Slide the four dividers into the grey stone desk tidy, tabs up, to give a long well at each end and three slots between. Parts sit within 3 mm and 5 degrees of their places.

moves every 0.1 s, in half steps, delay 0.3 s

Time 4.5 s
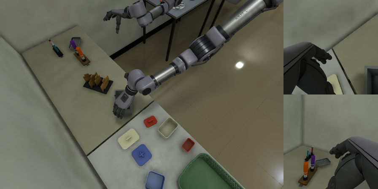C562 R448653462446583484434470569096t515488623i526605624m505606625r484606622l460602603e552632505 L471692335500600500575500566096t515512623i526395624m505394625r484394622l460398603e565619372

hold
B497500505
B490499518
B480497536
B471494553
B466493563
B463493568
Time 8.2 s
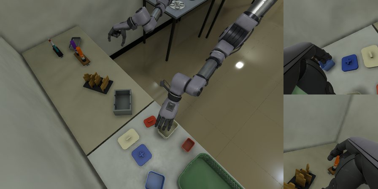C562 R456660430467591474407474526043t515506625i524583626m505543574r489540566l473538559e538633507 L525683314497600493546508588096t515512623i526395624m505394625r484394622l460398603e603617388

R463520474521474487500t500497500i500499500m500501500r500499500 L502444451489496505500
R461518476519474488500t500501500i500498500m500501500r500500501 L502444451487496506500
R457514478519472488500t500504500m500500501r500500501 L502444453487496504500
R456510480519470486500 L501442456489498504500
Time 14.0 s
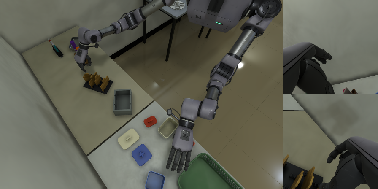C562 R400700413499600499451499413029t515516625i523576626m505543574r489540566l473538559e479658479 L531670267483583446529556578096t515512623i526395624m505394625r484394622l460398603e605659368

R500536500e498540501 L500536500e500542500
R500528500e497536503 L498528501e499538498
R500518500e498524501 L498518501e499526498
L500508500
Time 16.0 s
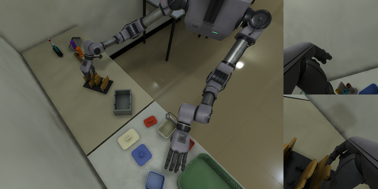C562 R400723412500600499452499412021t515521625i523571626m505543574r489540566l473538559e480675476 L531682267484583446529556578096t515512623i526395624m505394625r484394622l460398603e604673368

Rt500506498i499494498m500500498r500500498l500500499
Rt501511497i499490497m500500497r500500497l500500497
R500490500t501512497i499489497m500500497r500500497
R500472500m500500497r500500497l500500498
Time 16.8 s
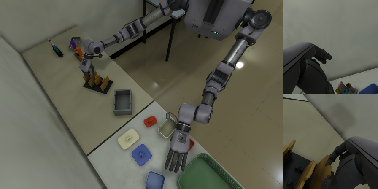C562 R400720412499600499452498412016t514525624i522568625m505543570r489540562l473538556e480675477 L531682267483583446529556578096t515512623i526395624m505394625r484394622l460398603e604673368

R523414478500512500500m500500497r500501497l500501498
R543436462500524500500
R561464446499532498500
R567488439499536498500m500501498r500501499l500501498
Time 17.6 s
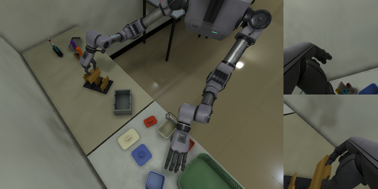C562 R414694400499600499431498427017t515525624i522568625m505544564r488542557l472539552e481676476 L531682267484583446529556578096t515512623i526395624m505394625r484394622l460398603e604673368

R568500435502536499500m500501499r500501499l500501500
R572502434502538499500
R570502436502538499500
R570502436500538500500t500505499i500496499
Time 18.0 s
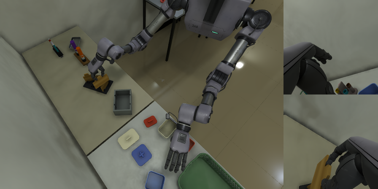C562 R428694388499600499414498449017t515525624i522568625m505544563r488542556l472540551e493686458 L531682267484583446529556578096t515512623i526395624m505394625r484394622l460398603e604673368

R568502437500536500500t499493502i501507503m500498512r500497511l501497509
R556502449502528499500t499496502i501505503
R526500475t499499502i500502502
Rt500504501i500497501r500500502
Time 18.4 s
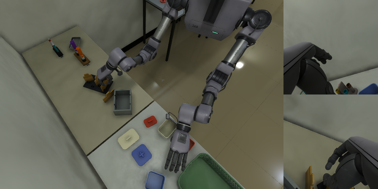C562 R443694374499600499403498474001t516535622i521557622m505545563r488543556l472540551e510689437 L531682267484583446529556578096t515512623i526395624m505394625r484394622l460398603e604673368

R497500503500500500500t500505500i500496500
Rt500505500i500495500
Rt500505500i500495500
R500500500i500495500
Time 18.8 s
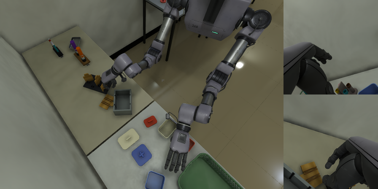C562 R448694370499600500402499483004t515533624i522560626m505543574r489540566l473537560e518687428 L531682267483583446529556578096t515512623i526395624m505394625r484394622l460398603e604673368

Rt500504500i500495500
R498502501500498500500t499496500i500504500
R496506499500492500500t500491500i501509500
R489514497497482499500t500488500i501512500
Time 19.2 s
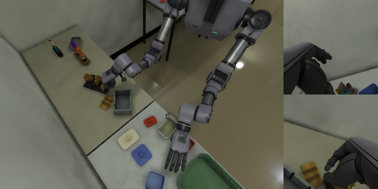C562 R448694370499600500401499483000t515538624i521554626m505543574r489540566l473537560e518687428 L531682267483583446529556578096t515512623i526395624m505394625r484394622l460398603e604673368

R482522497497472499500t500488500i501512500
R477526499497464499500t500489500i501511500
R474528498495462497500t500489500i501511500
R474530498495462497500t500489500i501511500
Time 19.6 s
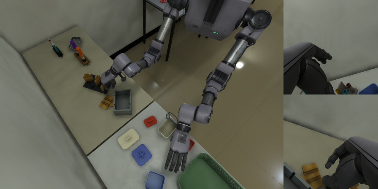C562 R446696369499600499403499474010t515529625i522564626m505543574r489540566l473537560e517688430 L531682267483583446529556578096t515512623i526395624m505394625r484394622l460398603e604673368

R474530498495460497500t500489500i501511500
R474530498497460497500t500490500i501509500
R474532498497460497500
R474540496497462497500
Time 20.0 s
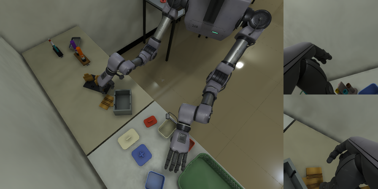C562 R441702368502600497414500449031t515515625i523578626m505543574r489540566l473537560e510689437 L531682267483583446529556578096t515512623i526395624m505394625r484394622l460398603e604673368

R476554497497464497500
R478568496497468497500
R483578499497474497500
R491582499497484499500
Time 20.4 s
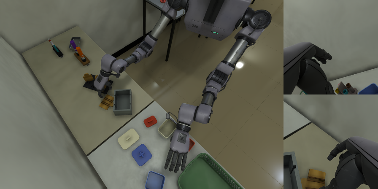C562 R436710368505600496432501427042t515507625i524585626m505543574r489540566l473537560e503688443 L531682267483583446529556578096t515512623i526395624m505394625r484394622l460398603e604673368

R496584499
R500578500500498500500
R500558500
R500536500
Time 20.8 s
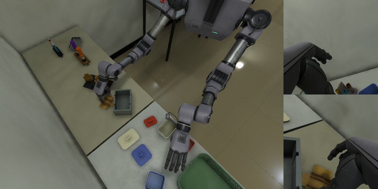C562 R433726367508600496445501417042t515507625i524585626m505543574r489540566l473537560e500687445 L531682267483583446529556578096t515512623i526395624m505394625r484394622l460398603e604673368

R500516500
hold
hold
hold
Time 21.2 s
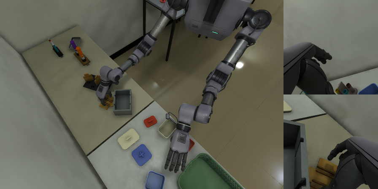C562 R433737367508600496445501417042t515507625i524585626m505543574r489540566l473537560e502687444 L531682267483583446529556578096t515512623i526395624m505394625r484394622l460398603e604673368

R500514500
R500528500
R501532502
R500524500500498500500
R498518501
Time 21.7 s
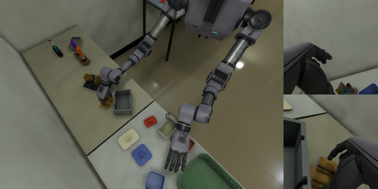C562 R433739367508600496445501417042t515507625i524585626m505543574r489540566l473537560e502688444 L531682267483583446529556578096t515512623i526395624m505394625r484394622l460398603e604673368

R498512501
R500506500
hold
R500500500
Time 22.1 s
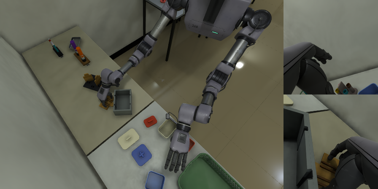C562 R433744367508600496445501416042t515507625i524585626m505543574r489540566l473537560e502687443 L531682267483583446529556578096t515512623i526395624m505394625r484394622l460398603e604673368

Rt500502500i500499500
Rt500505500i500496500
hold
Ri500495500
Rt500502500i500495500
Rt500502500i500495500
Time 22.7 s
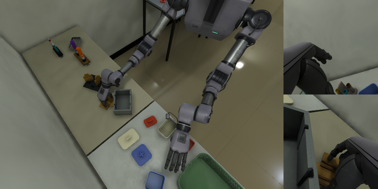C562 R433744367508600496445501416041t515508625i524585626m505543574r489540566l473537560e502687443 L531682267483583446529556578096t515512623i526395624m505394625r484394622l460398603e604673368

Rt500502500i500495500
Rt500503500i500495500
Rt500504500i500495500
Rt500503499i500497499l500500499
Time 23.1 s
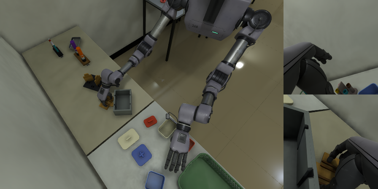C562 R433744367508600496445501416033t515513625i523578626m505543574r489540566l473537560e502687443 L531682267483583446529556578096t515512623i526395624m505394625r484394622l460398603e604673368

Rt501507499i500493498m500500497r500500497l500500498
Rl500500497
Rt500508499i499493499m500500497r500500497
Rm500500497r500500497l500500497
Rt500506500i499495500m500500497r500500497
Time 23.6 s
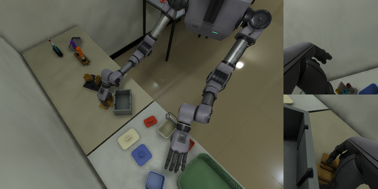C562 R433744367508600496445501416029t515514624i523574625m505543574r489540565l473537559e502687443 L531682267483583446529556578096t515512623i526395624m505394625r484394622l460398603e604673368

Rm500500497r500500497l500500498
Rm500500497r500501497l500501498
Ri500496499m500500497
R502506499500498500500
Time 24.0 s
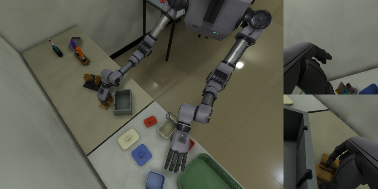C562 R433744367508600496445501416021t515520624i522569625m505543569r489540561l473537555e502687443 L531682267483583446529556578096t515512623i526395624m505394625r484394622l460398603e604673368

R499506498501494502500m500501498r500501499l500501499
R498506492503488503500
R496504489504482505500
R496504487502478508500
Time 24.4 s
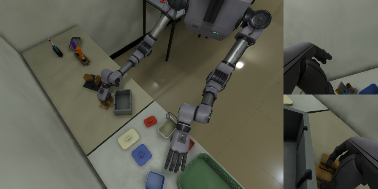C562 R433744367508600496446501416021t515520624i522568625m505543566r488541558l473538553e502687443 L531682267483583446529556578096t515512623i526395624m505394625r484394622l460398603e604673368

R494504487504474511500
R492504488504472513500
R490504488503472516500
R491504490503472518500
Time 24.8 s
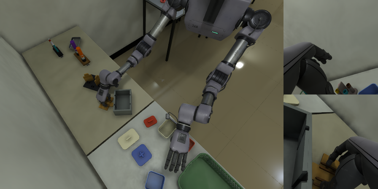C562 R431744365504600498456501410022t515519624i522568625m505544564r488542557l473539553e500683439 L531682267483583446529556578096t515512623i526395624m505394625r484394622l460398603e604673368

R489504493503474518500
R489504493501474518500
R488504495500472521500
R487506500500472521500
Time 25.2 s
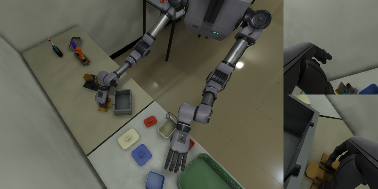C562 R429744363493600501474499403022t515519624i522568625m505544564r488542557l473539553e498678435 L531682267483583446529556578096t515512623i526395624m505394625r484394622l460398603e604673368

R488506502500472521500
R487506504499474523500
R487506506497474524500
R486506509495472525500
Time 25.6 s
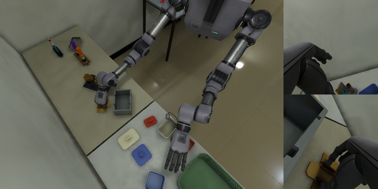C562 R426743361480598499493497400022t515519624i522568625m505544564r488542557l473539553e497676433 L531682267483583446529556578096t515512623i526395624m505394625r484394622l460398603e604673368

R485506511494472523500
R485506511494476521500
R486506510495480518500
R492506509497486511500
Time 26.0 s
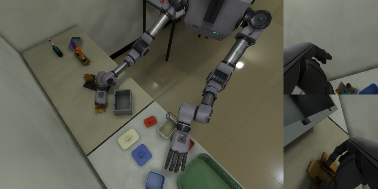C562 R422743362464593491513496401022t515519624i522568625m505544564r488542557l473539553e496677436 L531682267483583446529556578096t515512623i526395624m505394625r484394622l460398603e604673368

R495506506498492507500
R499506504499496504500r500501500l500501499
hold
R501506504
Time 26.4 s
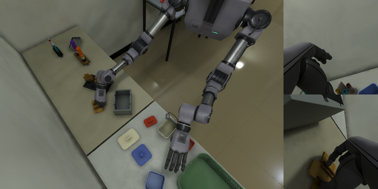C562 R419743363455587482528494404022t515519624i522568625m505544564r488542557l473539553e494677439 L531682267483583446529556578096t515512623i526395624m505394625r484394622l460398603e604673368

hold
hold
R503492503
R503482503t500502499i500500501m500500502r500499502l500499502
R508482506497502505500t500499500i500505501m500500506r500499505l500499504
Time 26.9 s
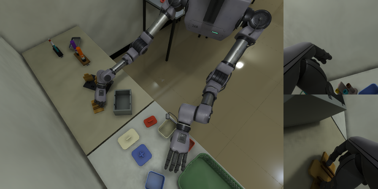C562 R418743363453586480530494405022t515519624i522568625m505544564r488543557l472540552e494677439 L531682267483583446529556578096t515512623i526395624m505394625r484394622l460398603e604673368

R516488510492504509500t500497500i501508500m500498508r500499505l500499505
R521498512492506509500m500499507r500499505l500499505
R518502511492506509500t500497500i500504500m500500504r500499504l500499504
R510502505r500499503
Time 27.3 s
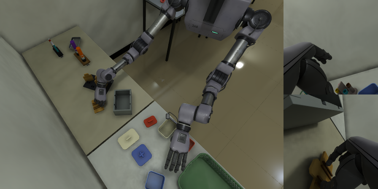C562 R419740363452586480529494404022t515520624i522569625m505544567r488542560l473539554e495681442 L531682267483583446529556578096t515512623i526395624m505394625r484394622l460398603e604673368

hold
hold
hold
hold
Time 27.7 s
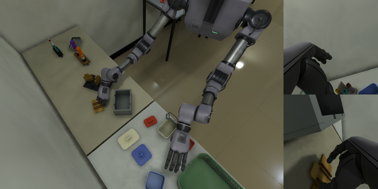C562 R422740366447582478526491404029t515516624i523576625m505543574r489540566l473538559e500689450 L531682267483583447529556578096t515512623i526395624m505394625r484394622l460398603e604673368

Rt500497501i500504501
Rt500489502i501514502
Rt500480501i502521501
Rt501477498i502519499
Rt500484497i501513497
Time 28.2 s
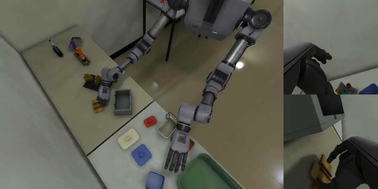C562 R422740366447582478526491404030t515515624i523577626m505543574r489540566l473538559e500689450 L531682267483583446529556578096t515512623i526395624m505394625r484394622l460398603e604673368

Rt500492498
hold
hold
Rt500502501i500501500
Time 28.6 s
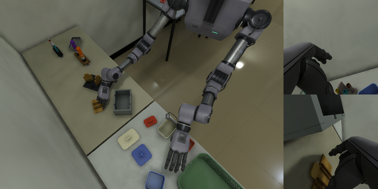C562 R422740366447582478526491404066t515491624i525601626m505543574r489540566l473538559e500689450 L531682267483583446529556578096t515512623i526395624m505394625r484394622l460398603e604673368

Rt500505501i500497500
Rt500508501i499493500
Rt500510501i499491500
Rt500511500i499491497
Ri499491492
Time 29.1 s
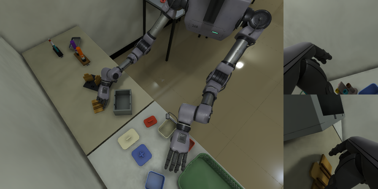C562 R422740366447582478526491404065t515491624i525599626m505543574r489540566l473538559e500689450 L531682267483583446529556578096t515512623i526395624m505394625r484394622l460398603e604673368

Rt500503498i499490488
Rt500501496i499491487
Rt500505492i500496493
Rt500508488i500497496
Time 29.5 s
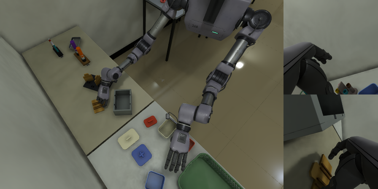C562 R422740366447582478526491404045t515504625i524584620m505543574r489540566l473538559e500689450 L531682267483583446529556578096t515512623i526395624m505394625r484394622l460398603e604673368

Rt500510487
Rt500504500i500497499r500500499
Rt500499501i500499500r500499500
Rt500501496i500501500r500500501
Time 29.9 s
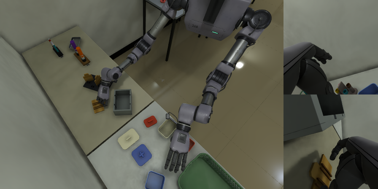C562 R422740366447582478526491404032t515513612i524577610m505543574r489540566l473538559e500689450 L531682267483583446529556578096t515512623i526395624m505394625r484394622l460398603e604673368

Rt500502498i500499500r500501500
Rt500499499i500501500r500501500
Rt500501498
Rt500502499i500498500m500500499r500500499
Rt500500498i500500501m500500501r500499500
Rt500500498i500501500m500500501
Rt500500499
R500502500
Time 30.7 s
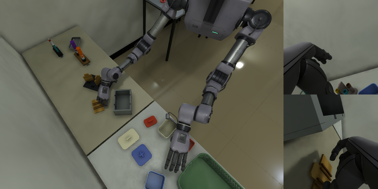C562 R422740366447582478526491404028t515516610i523575609m505543574r489541566l473538559e500689450 L531682267483583446529556578096t515512623i526395624m505394625r484394622l460398603e604673368

R502514499
R502526499
R502532499500502500500
R502528499
R502520499
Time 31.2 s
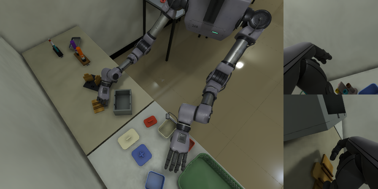C562 R422742366447582478526491404029t515516609i524577609m505543575r489540566l473538559e500689450 L531682267483583446529556578096t515512623i526395624m505394625r484394622l460398603e604673368

R500514500
R500512500
R500510500
hold
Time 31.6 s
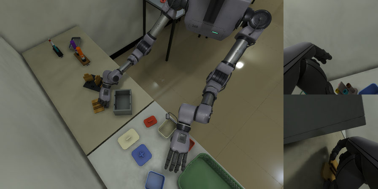C562 R423747366447582478525491404029t515516609i524577609m505543575r489540566l473538559e501689448 L531682267484583446529556578096t515512623i526395624m505394625r484394622l460398603e604673368

R502504499
hold
Rt501500500
Rt501504500i500499500
Rt501507500i500495500
hold
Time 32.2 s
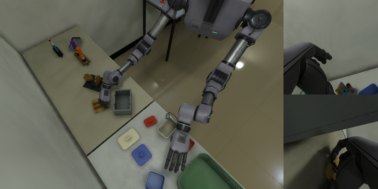C562 R422749366447582478525491404029t515516608i524577609m505543575r489540566l473538559e501688447 L531682267483583446529556578096t515512623i526395624m505394625r484394622l460398603e604673368

Ri499495500
Ri500495500
Rt500501500
Rt500501500i500496500
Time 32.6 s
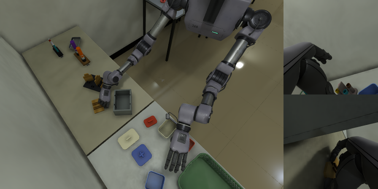C562 R423749365447582478525491404021t516522608i523573609m505543575r489540566l473538559e501688447 L531682267483583446529556578096t515512623i526395624m505394625r484394622l460398603e604673368

Rt500499500i500500501
Rt500500499i500498500m500500499r500500499l500500499
Rt501502499i500497499m500500497r500500497l500500497
hold
Rt500504500i499496499m500500497r500500497l500500498
Rm500500497r500500497l500500498
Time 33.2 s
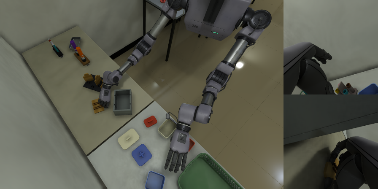C562 R423749365447582478525491404019t515523608i523569609m505543575r489540566l473538559e501688447 L531682267483583446529556578096t515512623i526395624m505394625r484394622l460398603e604673368

Rm500500497r500500497l500500498
Rt501504499m500500497r500500497l500500498
Ri500496499m500500497r500501498l500501498
R501496502m500500497l500501498
R501488502
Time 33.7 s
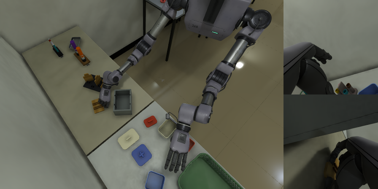C562 R423749365447582478525491404017t515524608i523567609m505544569r489540561l473538555e501688447 L531682267483583446529556578096t515512623i526395624m505394625r484394622l460398603e604673368

R498482501t501503499i500497499m500501498r500501499l500501499
R497480499t501502500i500498500m500501500r500501500
R499480498t500502500m500500501l500500501
R500482500i500497499m500500502r500500502l500499502
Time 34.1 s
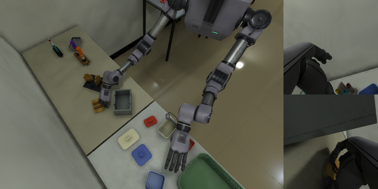C562 R423748366447582478525491404016t515524608i523567609m505544566r488541559l473539553e501689448 L531682267483583446529556578096t515512623i526395624m505394625r484394622l460398603e604673368

R500482500t500503499i500497499
R500480500
R500474500
R500464500
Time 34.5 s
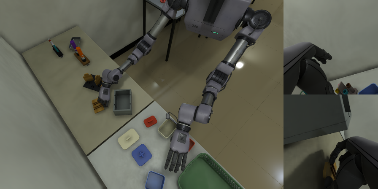C562 R423744366447582478525491404016t515524609i523567610m505544566r488541559l473539553e501689449 L531682267483583446529556578096t515512623i526395624m505394625r484394622l460398603e604673368

R498456501
R498448501
R500448500
R500446500
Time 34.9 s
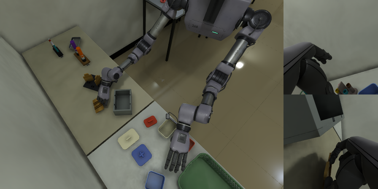C562 R423739366447582478525491404016t515524608i523567610m505544567r488541560l473539554e501690451 L531682267483583446529556578096t515512623i526395624m505394625r484394622l460398603e604673368

R500448500i500498500m500499501
R500448500t500501500
R499456498t500501501i500498501m500499507r500499506l500499505
R499466498t500504501i500496501
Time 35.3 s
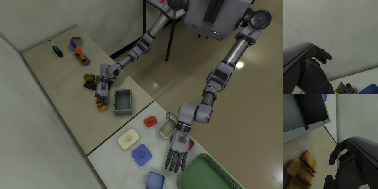C562 R423728366447582478525491404013t516527608i522564609m505544567r488541560l473539554e499690453 L531682267483583446529556578096t515512623i526395624m505394625r484394622l460398603e604673368

R500480500i500496501
R500492500t500504500i500495500
Rt500503500i500495500
Rt500503500i500495500
